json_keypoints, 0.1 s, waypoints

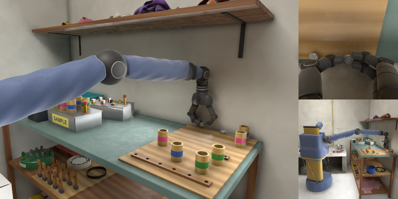R 271 -1306 38, 3 -11 -99, 95 30 -1, 15, tips 0 -20 159, 15 16 160, -15 18 160. Base. Camera -522 -525 372, 85 -49 -19, -50 -87 2
{"arm": {"points": [267.3, -1292.5, 157.1, 254.0, -1311.2, 38.0, 287.3, -1300.8, 37.8], "thumb": [0.0, -20.5, 158.8], "index": [15.2, 15.7, 159.8], "middle": [-15.2, 18.0, 160.5]}, "base": [0.0, 0.0, 0.000]}

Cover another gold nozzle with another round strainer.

{"arm": {"points": [339.9, -1262.4, 174.1, 328.5, -1280.5, 55.1, 358.2, -1271.6, 54.9], "thumb": [0.0, -19.5, 157.8], "index": [15.2, 14.8, 159.3], "middle": [-15.2, 15.0, 159.4]}, "base": [-0.1, 0.1, -0.001]}
